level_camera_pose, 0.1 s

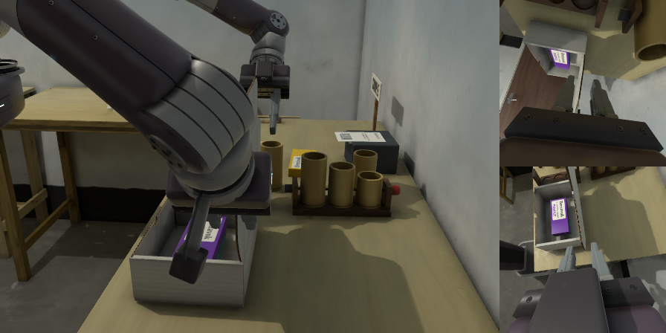R -21 249 480, 8 71 70, 100 -1 -10, 30. L 21 249 843, -8 71 -70, 99 0 -11, 30. Base. Camera 1232, 0 37 93, 100 0 0
R495562370508571570600499490030 L505562461492571430599500489030 B500500500

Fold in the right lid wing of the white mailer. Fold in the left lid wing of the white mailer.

R495563371508571570600499490018 L505563461492571430599501489018
